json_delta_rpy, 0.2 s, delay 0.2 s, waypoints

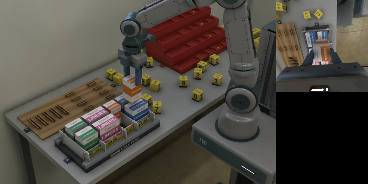R 275 -342 228, -1 0 -100, 2 100 0, 49. Base. Camera 1174 622 1115, -56 -59 -58, -72 69 0

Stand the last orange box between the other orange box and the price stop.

{"arm": {"position": {"x": 57.8, "y": 5.7, "z": -21.8}, "rotation": {"roll": -0.1, "pitch": -0.1, "yaw": 0.7}, "grip": 0.42}, "base": {"forward": 0.2, "left": 0.0, "turn_left": -0.1}}
